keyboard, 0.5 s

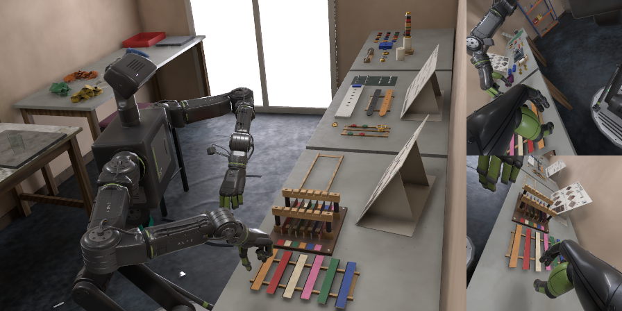R -51 894 1094, -1 100 0, 74 1 68, 35, tips 15 21 125, 23 72 126, 6 72 125, -10 40 66, -21 39 60. L -120 883 1357, -1 100 -2, 36 2 93, 28, tips 15 -25 124, 24 -69 125, 6 -68 125, -10 -41 66, -22 -39 59. Base. Camera 1051, -6 45 89, 99 13 0

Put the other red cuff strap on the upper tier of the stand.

R> d18 f35 w29 e20 x1 L> a7 w17 x1
